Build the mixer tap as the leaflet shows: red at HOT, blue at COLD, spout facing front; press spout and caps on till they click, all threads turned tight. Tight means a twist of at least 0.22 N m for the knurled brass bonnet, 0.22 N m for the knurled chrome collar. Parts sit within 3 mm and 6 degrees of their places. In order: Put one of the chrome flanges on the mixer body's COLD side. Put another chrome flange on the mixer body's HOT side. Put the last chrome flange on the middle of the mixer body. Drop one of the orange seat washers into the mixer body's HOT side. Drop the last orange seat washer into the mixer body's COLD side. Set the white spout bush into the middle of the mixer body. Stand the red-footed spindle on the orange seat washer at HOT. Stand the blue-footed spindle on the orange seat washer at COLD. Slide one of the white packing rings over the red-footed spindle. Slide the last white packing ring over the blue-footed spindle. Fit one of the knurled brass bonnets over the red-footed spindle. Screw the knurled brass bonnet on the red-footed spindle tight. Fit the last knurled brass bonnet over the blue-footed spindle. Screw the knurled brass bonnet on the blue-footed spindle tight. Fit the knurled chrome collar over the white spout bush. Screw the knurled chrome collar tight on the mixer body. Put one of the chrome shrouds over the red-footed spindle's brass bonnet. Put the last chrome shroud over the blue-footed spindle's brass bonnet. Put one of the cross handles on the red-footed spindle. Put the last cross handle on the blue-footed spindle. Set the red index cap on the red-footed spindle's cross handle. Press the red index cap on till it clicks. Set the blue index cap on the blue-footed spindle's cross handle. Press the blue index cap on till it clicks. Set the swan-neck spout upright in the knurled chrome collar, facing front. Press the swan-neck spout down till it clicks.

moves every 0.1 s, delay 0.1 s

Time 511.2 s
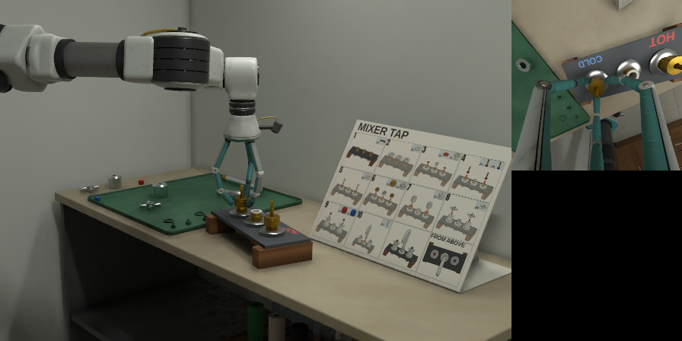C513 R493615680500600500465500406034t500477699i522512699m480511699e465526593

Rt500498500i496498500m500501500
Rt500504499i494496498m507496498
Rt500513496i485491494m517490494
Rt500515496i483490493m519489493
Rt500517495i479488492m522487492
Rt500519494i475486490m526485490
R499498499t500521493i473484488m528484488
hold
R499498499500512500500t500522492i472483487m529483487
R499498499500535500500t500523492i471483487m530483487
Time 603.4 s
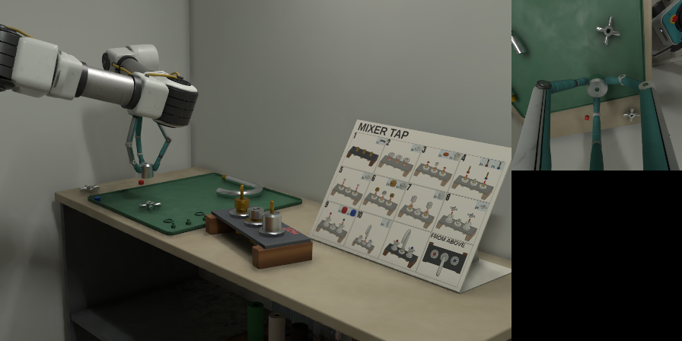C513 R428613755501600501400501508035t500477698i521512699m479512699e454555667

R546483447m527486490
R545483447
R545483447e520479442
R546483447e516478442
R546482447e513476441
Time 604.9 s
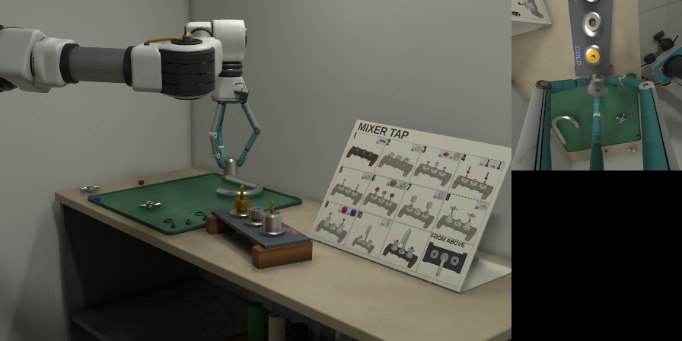C513 R486594689500600500400500507035t500477698i521513699m479512699e467529599

hold
R499498498
R498498499500500499500
hold
hold
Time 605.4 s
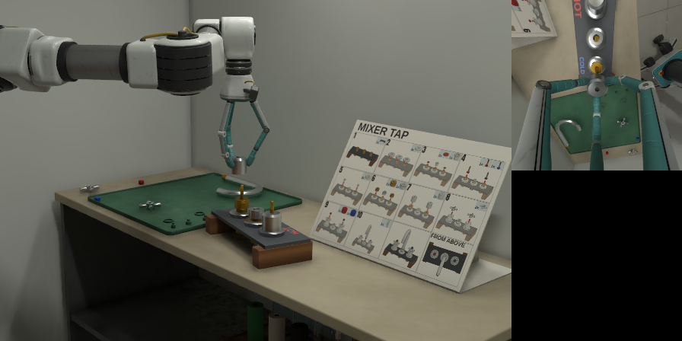C513 R490593684500600500400500507035t500477698i521513699m479512699e466527596

R504506491
R508513483
R508516483t500517495m528486489
R504513489
R500514497
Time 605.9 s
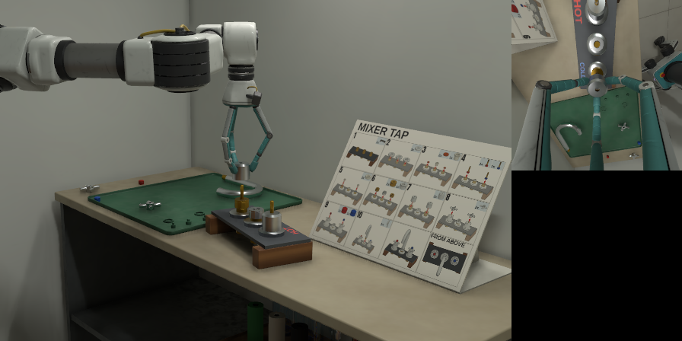C513 R493596680500600500400500507035t500477698i521513699m479512699e465525593

R499518499
R498523499
R499523499
R499519500
R498515500
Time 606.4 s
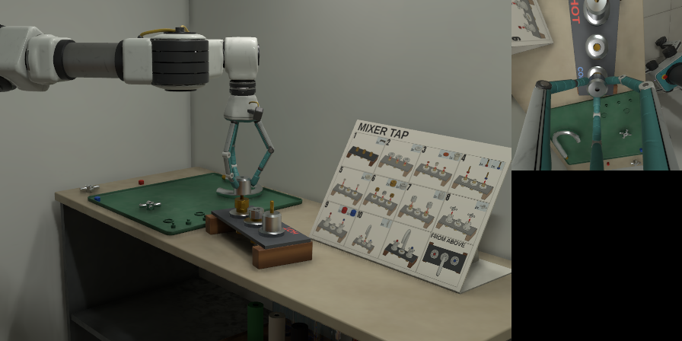C513 R493605680500600500400500507035t500477698i521513699m479512699e465526592

R498513499
R498514499
R499516499
R499516499
R499511499m527487489
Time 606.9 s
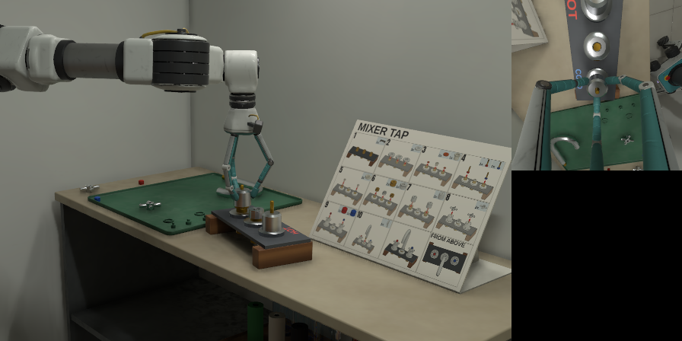C513 R493612680500600500400500507035t500477698i521513699m479512699e465526593

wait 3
Rt500513497i479490493m521490493
Rt500504499i493497498m507497498
Rt500499500i501500500m499500500
Rt500499500i501500500m499500500
Rt500498500i501500500m499501500
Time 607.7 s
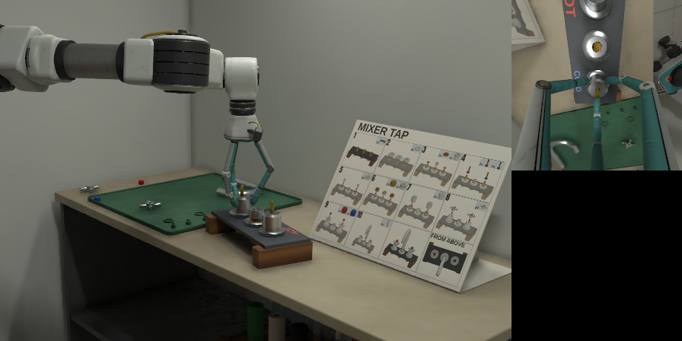C513 R493615680500600500400500507037t500476698i522513699m478513699e465527593

Rt500498500i502501500m499501500
Rt500495500i504502500m496503500
Rt500495500i504502500m496502500
R498499500t500496501
Rt500498501
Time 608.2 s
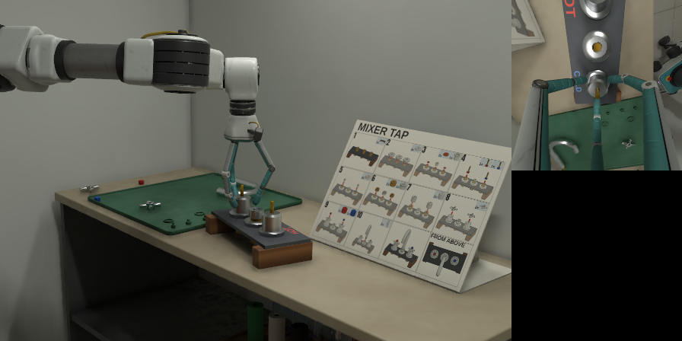C513 R493615680500600500400500507048t500470698i526516699m474516699e465527593

Ri501500500m499500500
Rt500499500
R499496500
R499488500
R499476500
R498464500
R494457502
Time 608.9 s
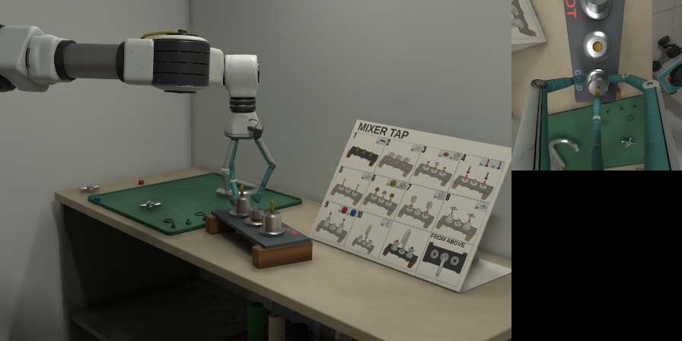C513 R493612680500600500400500507052t500468699i528516699m472516699e465526593

R486463510500501500500
R475474519500502500500
R464492528500505500500
R456505535500508500500
R451516538500510500500
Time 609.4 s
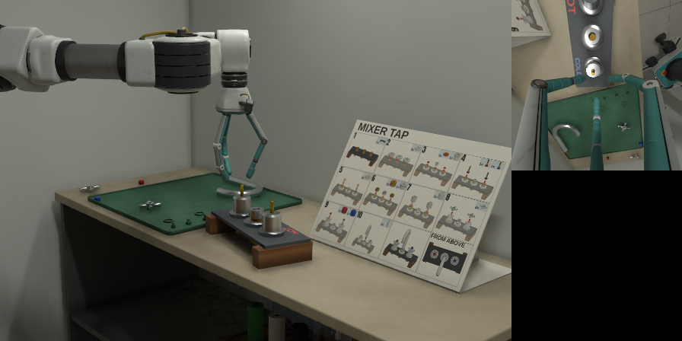C513 R487600685501600500400501510052t500468699i528516699m472516699e466527595

R450519540500512500500
R449521539500513501500e506521538
R450521539500514500500e504522539
R450520539500514500500
R450520539500514500500
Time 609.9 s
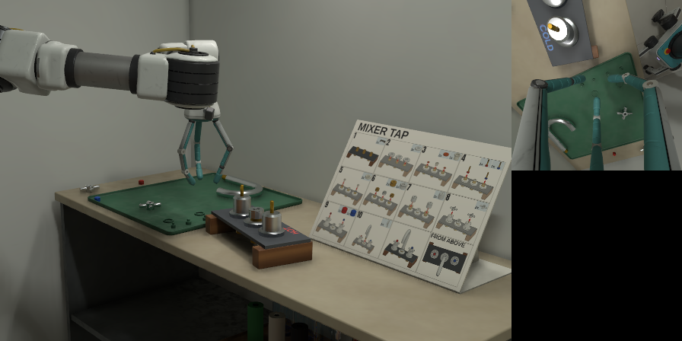C513 R467608701500600500404500526052t500468699i528516699m472516699e468536610

R450521539500514500500
R450521539501513500500
R450521540501512500500
R451520538501510500500
R457517533500508500500
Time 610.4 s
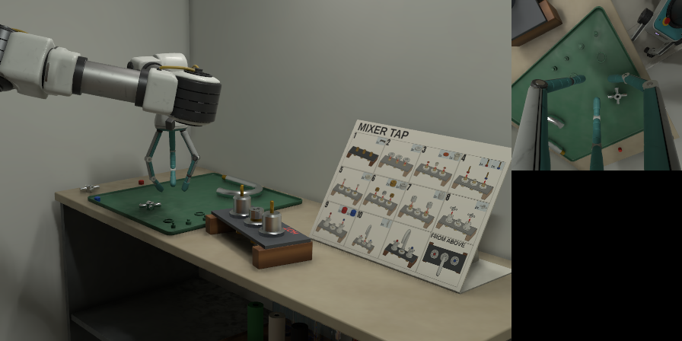C513 R447617718500600500411500545052t500468699i528516699m472516699e467548629

R465514526
R478508516
hold
hold
hold
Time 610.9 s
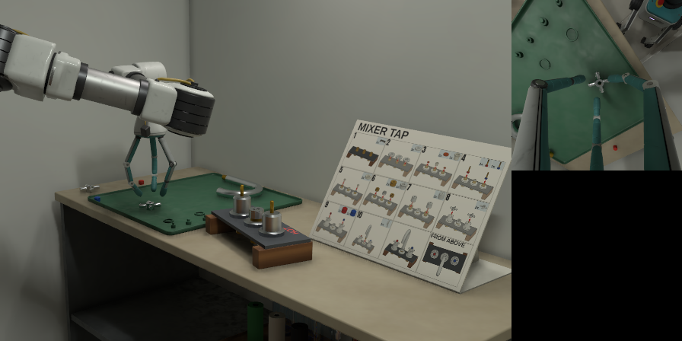C513 R434622729500600499414501551052t500468699i528516699m472516699e463556643

R499510499t500502500i498499500m502499500
R499521499t500505500i496498500m504498500
R498527499e499507497
R499524500t500505500i496498500m504498500
R498515500t500500501i500500501m500499500
